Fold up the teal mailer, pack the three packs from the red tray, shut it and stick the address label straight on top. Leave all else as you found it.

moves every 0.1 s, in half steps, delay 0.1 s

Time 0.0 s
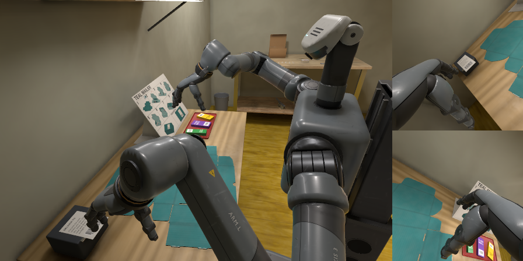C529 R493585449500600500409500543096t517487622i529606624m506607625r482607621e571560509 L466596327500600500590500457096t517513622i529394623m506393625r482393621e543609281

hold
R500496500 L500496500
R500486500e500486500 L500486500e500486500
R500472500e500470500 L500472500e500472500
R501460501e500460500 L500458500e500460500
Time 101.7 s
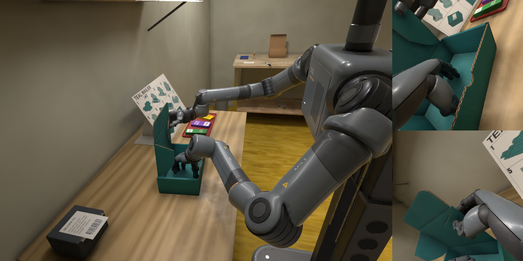C529 R471610457482507402402501518001t516543620i525559623m506561623r486562621e590592514 L490652431500600499566500424081t519498624i528406624m506395624r483406621e540599329

R500500497t504524488i498480492m500490496 L507408498t498494500i500504501e478470485
R503500500t504525487i498480491 L509392502500496500500t497480500i499512501m500508501e473466491
L507394507500492500500t496501499i500502500m500502500r500503500e475470501
L504396517500482500500m500506500
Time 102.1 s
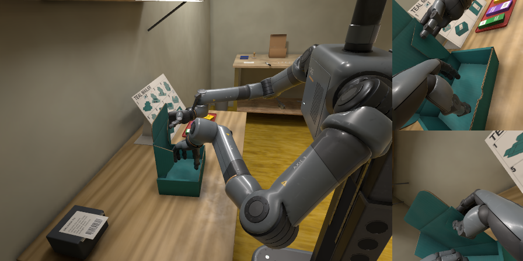C529 R471610456482507402402500518000t516542620i525558623m506559623r486560621e590592513 L492633430500600500567500426065t519487625i527413625m506399625r483406621e537594326

L500398524500472500500t499508499i500498499m500509499r500505500
L501400528501466501500i500501500m500511500
Rt504526487m500490495 L501402531501466501500t500494500i500504500m500499500
L500400533501464501500t501479499i499511500m500501500r500503500
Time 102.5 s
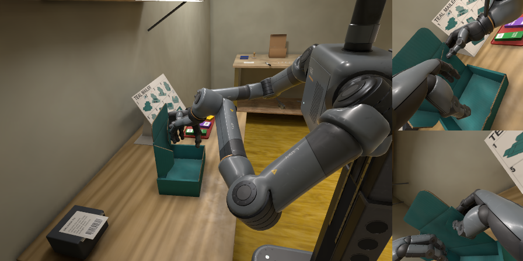C529 R470610456482507402402501518000t516542620i525558623m506559623r486560621e590592513 L492611435499600501581501442069t517495624i527411625m506408625r484411621e531590333

L500402533499464501500t500496500i500505500m500505500r500505500
L500400533499464501500t500501500m500512500r500505500e466456578
L497402533500466503500t500495500i500505500m500503500r501506500e469450578
L494408530501466501500t499500500i500502500m500501500r500502500e476448576
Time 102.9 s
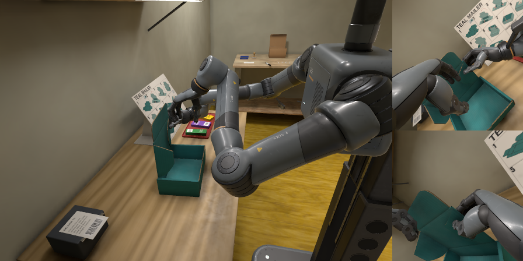C529 R471610456482507402402501518000t516542620i525558623m506559623r486560621e590592513 L492590442498600501594502465056t517488624i527418625m506414625r484416621e524584349

Rt504525487m500489494 L491418530501470501500m500504500r500503500
L480440528501478501500i500499500m500505500
L466468525499488501500m500505500
L443490529499494501500t500496500i500502500m500500499
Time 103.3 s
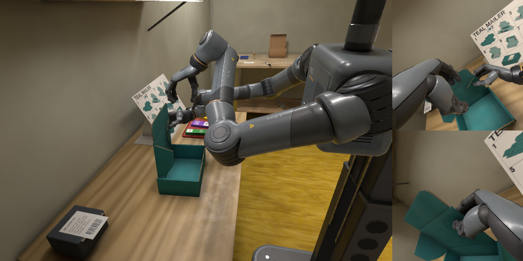C529 R471610456482507402402500518000t516542620i525558623m506559623r486560621e590592513 L488574449497600501599503484051t517486624i527420625m506417625r484419621e520573364

L426502533t501500500i500501500m500502500
L437512527t500501500i500499500m500502500
Rt503524488i498481491m500488493 L460522517t500502500i500499500
L485540508
